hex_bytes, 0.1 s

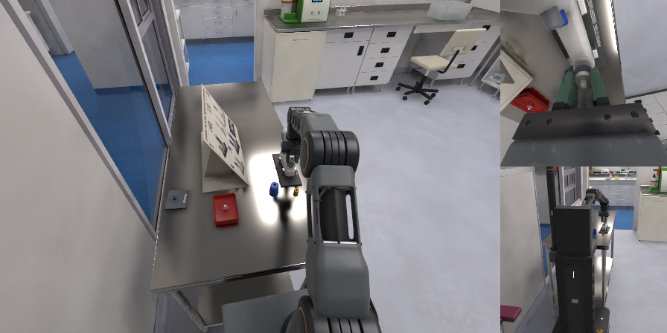R 165 605 650, 0 100 0, 100 0 -4, 23. Base. Head -10 45. Camera 720, 0 71 71, 100 0 0

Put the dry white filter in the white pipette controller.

802806828800800800FEC800800800800800
